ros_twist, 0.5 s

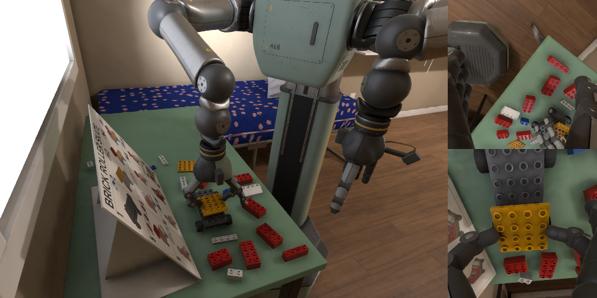R 522 29 66, -3 1 -100, -85 52 3, 53, tips 0 -36 133, 23 79 144, 0 34 133, -23 79 144. L 379 299 169, -1 -1 -100, 100 -1 -1, 126, tips 0 76 145, 23 -74 147, 0 -74 147, -23 -74 147. Base. Camera 927 355 530, -70 -51 -50, -62 79 5

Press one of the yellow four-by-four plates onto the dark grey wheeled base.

right_twist: {linear: {x: 0.003, y: 0.009, z: -0.016}, angular: {x: 0.00, y: -0.01, z: -0.02}}
right_gripper: {position: 0.038}
right_thumb: {thumb_x: 0.000, thumb_y: 0.000, thumb_z: 0.000}
right_index: {index_x: 0.000, index_y: 0.000, index_z: 0.000}
right_middle: {middle_x: 0.000, middle_y: 0.000, middle_z: 0.000}
right_ring: {ring_x: 0.000, ring_y: 0.000, ring_z: 0.000}
left_twist: {linear: {x: 0.000, y: 0.000, z: 0.000}, angular: {x: 0.00, y: 0.00, z: 0.00}}
left_gripper: {position: 0.126}
left_thumb: {thumb_x: 0.000, thumb_y: 0.000, thumb_z: 0.000}
left_index: {index_x: 0.000, index_y: 0.000, index_z: 0.000}
left_middle: {middle_x: 0.000, middle_y: 0.000, middle_z: 0.000}
left_ring: {ring_x: 0.000, ring_y: 0.000, ring_z: 0.000}
cmd_vel: {linear: {x: 0.000, y: 0.000}, angular: {z: 0.000}}
